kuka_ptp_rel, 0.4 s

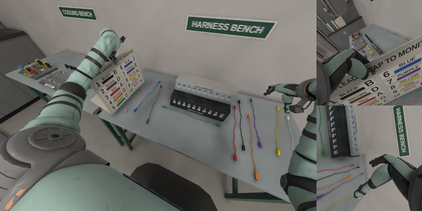R joints 45 24 5 105 69 -130 22, 549 -277 312, 22 -34 -91, 85 52 1, 81, tips 13 -10 103, 18 89 104, 3 90 105. L joints 45 60 -10 78 67 -126 139, 542 561 307, 34 1 -94, 4 -100 0, 0, tips 11 -31 103, 17 -40 104, 2 -42 103. Torso joints 359. Base. Head 25 48. Camera 80 35 636, 58 28 -76, 42 -91 -1

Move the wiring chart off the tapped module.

R: PTP_REL {A1 -0.02, A2 -0.02, A3 0.00, A4 0.14, A5 0.08, A6 -0.15, A7 0.12}
L: PTP_REL {A1 -2.29, A2 -0.34, A3 -1.35, A4 -2.83, A5 -4.23, A6 6.36, A7 -1.57}
L: SET_middle({middle_x -0.6, middle_y 1.5, middle_z -0.4})
